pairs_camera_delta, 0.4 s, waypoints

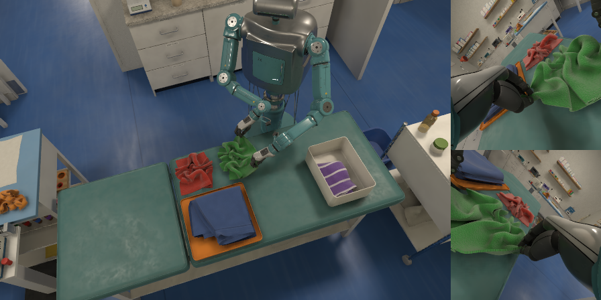R 96 -87 1804, -12 60 79, -92 23 -32, 0, tips 12 45 122, 21 52 125, 4 55 125. L 174 76 1685, -10 59 80, 94 -21 28, 1, tips 16 -42 122, 23 -59 125, 5 -58 124. Base. Camera 2253, -7 -54 -84

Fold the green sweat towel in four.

R: position x=+0 y=-3 z=-5 rotation rx=+0.7 ry=+0.5 rz=+0.2 thumb thumb_x=+7 thumb_y=+25 thumb_z=-13 index index_x=-2 index_y=-18 index_z=-9 middle middle_x=+1 middle_y=-11 middle_z=-5 | L: position x=+0 y=-3 z=-4 rotation rx=+0.2 ry=+0.3 rz=-0.2 grip=-1 thumb thumb_x=+3 thumb_y=-25 thumb_z=-12 index index_x=-3 index_y=+21 index_z=-9 middle middle_x=+0 middle_y=+8 middle_z=-4
